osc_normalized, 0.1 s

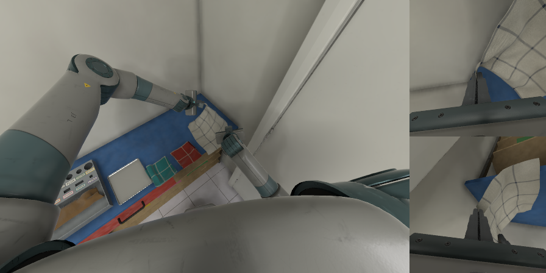R 546 -238 947, 72 -25 -64, 15 97 -21, 2. L 762 -134 949, 54 -52 -66, -70 16 -69, 2. Base. Head -12 58. Camera 123 -16 1607, 51 -11 -85, -21 -98 0

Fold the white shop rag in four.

[-0.003, 0.001, -0.044, -0.006, 0.002, 0.008, 1.00, 0.004, -0.003, -0.043, 0.000, 0.000, 0.000, 1.00, 0.000, 0.000, 0.000, 0.000, 0.000]
